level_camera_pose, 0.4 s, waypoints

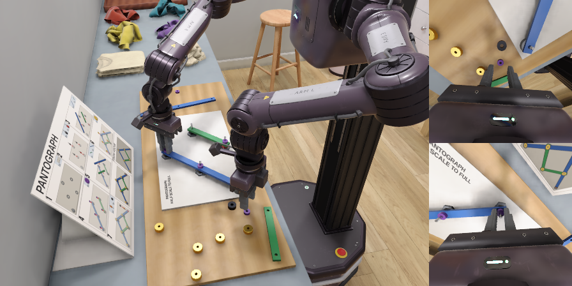R -175 706 845, 0 100 0, -83 0 55, 15. L 62 696 616, 0 100 0, 49 0 87, 31. Base. Camera 1541, -2 63 77, 100 3 0
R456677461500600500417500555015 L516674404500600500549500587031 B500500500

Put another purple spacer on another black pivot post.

R456677461500600500417500555000 L515684404
